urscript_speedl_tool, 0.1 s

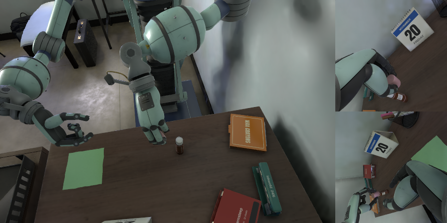R -249 438 267, 99 -1 15, 12 71 -70, 18, tips 15 24 124, 16 70 125, 6 44 74, -10 41 66. L -56 480 258, 26 96 -11, -17 16 97, 16, tips 15 -31 124, 24 -63 126, 6 -62 125, -10 -42 56. Camera 598, -6 82 57, 100 7 0

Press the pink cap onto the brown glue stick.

speedl(in_tool([0.000, 0.000, 0.000, 0.00, 0.00, 0.00]), a=5) # right
rq_move(205) # right
set_thumb([0.000, 0.000, 0.000]) # right
set_index([0.000, 0.000, 0.000]) # right
set_middle([0.000, 0.000, 0.000]) # right
set_ring([0.000, 0.000, 0.000]) # right
speedl(in_tool([-0.061, 0.000, 0.015, 0.15, -0.37, -0.45]), a=5) # left
rq_move(251) # left
set_thumb([0.000, 0.000, 0.000]) # left
set_index([0.000, 0.000, 0.000]) # left
set_middle([0.000, 0.000, 0.000]) # left
set_ring([0.000, 0.000, 0.000]) # left
